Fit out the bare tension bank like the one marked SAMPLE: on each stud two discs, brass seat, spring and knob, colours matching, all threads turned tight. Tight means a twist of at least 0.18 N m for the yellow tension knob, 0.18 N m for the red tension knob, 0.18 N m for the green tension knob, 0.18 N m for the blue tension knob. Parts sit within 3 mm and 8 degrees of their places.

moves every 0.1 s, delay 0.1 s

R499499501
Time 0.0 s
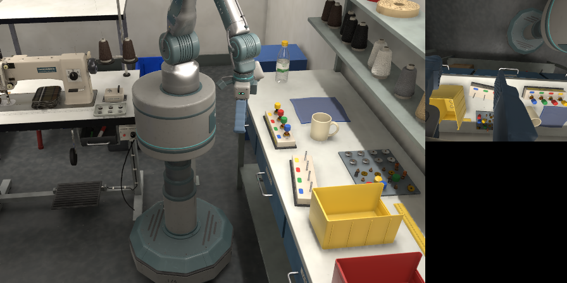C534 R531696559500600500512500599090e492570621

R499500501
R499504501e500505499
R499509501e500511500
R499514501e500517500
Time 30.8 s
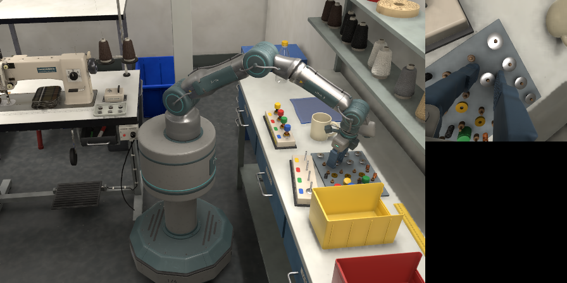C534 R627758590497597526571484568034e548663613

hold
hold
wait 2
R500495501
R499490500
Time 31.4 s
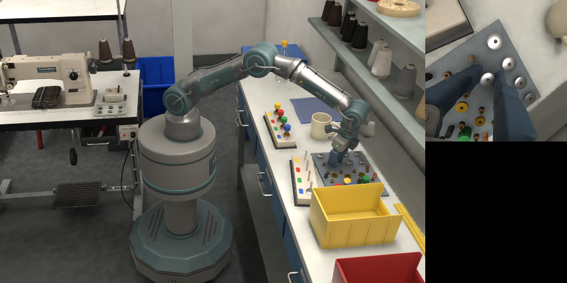C534 R627758590497597526571484568028e548663613

R498482499500501500500
R495476496500502500500
R489475487500504500500
R482477477500506500500
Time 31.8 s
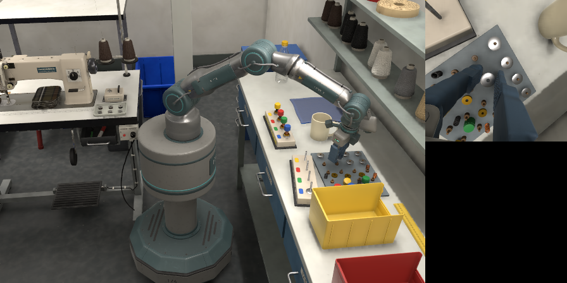C534 R625750587498597526573484566028e545660613

R474479464500509500500
R468480456500512501500
R464482451500514501500
R463483449499514500500
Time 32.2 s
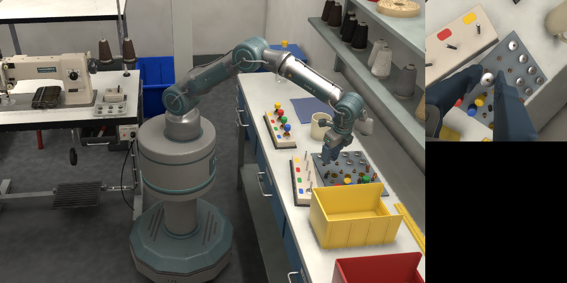C534 R613742569501596526583484553028e537655605

R463486449499513500500
R464489451499512501500
R469493458499511501500
R476496466499509500500
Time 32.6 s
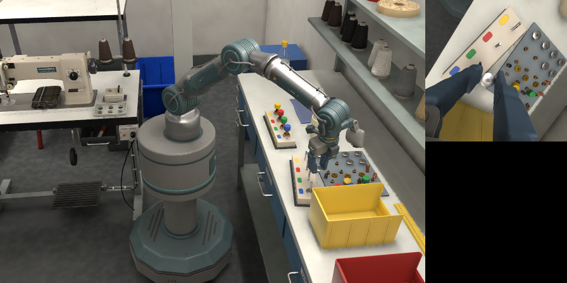C534 R599738549506597525592485537028e528654597

R484500477500506500500
R489504486500503500500
R494504493
R497503498499501500500
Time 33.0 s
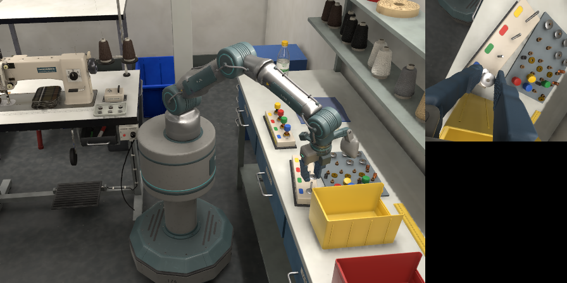C534 R594739541508597525594484532028e526655593

R499502500
hold
hold
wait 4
R499501502
